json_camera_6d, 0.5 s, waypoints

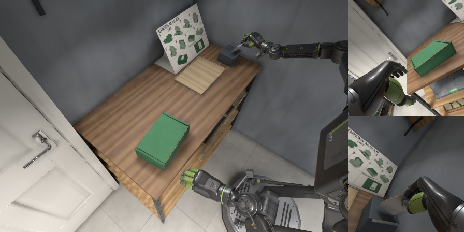R 436 -460 1227, -39 -9 92, -37 -90 -25, 0, tips 15 39 123, 21 51 125, 4 52 125, -13 54 121, -28 50 109. L 81 249 748, -35 35 87, 75 65 4, 70, tips 15 -5 124, 21 -89 126, 4 -89 125, -12 -90 121, -27 -89 109. Base. Camera 1770, 0 -58 -82
{"right": {"position": [0.436, -0.460, 1.227], "rotation": [-0.844, 0.434, -0.315, -0.370, -0.896, -0.245], "gripper": 0.000, "thumb": [0.015, 0.039, 0.123], "index": [0.021, 0.051, 0.125], "middle": [0.004, 0.052, 0.125], "ring": [-0.013, 0.054, 0.121], "little": [-0.028, 0.050, 0.109]}, "left": {"position": [0.081, 0.249, 0.748], "rotation": [0.557, -0.672, 0.488, 0.755, 0.655, 0.041], "gripper": 0.070, "thumb": [0.015, -0.005, 0.124], "index": [0.021, -0.089, 0.126], "middle": [0.004, -0.089, 0.125], "ring": [-0.012, -0.090, 0.121], "little": [-0.027, -0.089, 0.109]}, "base": [0.000, 0.000, 0.000]}

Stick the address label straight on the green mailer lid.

{"right": {"position": [0.436, -0.471, 1.210], "rotation": [-0.844, 0.438, -0.309, -0.376, -0.894, -0.243], "gripper": 0.000, "thumb": [0.016, 0.042, 0.122], "index": [0.021, 0.048, 0.124], "middle": [0.004, 0.051, 0.125], "ring": [-0.013, 0.054, 0.121], "little": [-0.028, 0.049, 0.109]}, "left": {"position": [0.081, 0.250, 0.747], "rotation": [0.557, -0.673, 0.486, 0.754, 0.655, 0.043], "gripper": 0.070, "thumb": [0.015, -0.005, 0.124], "index": [0.021, -0.089, 0.126], "middle": [0.004, -0.089, 0.125], "ring": [-0.012, -0.090, 0.121], "little": [-0.027, -0.089, 0.109]}, "base": [-0.001, 0.001, 0.000]}
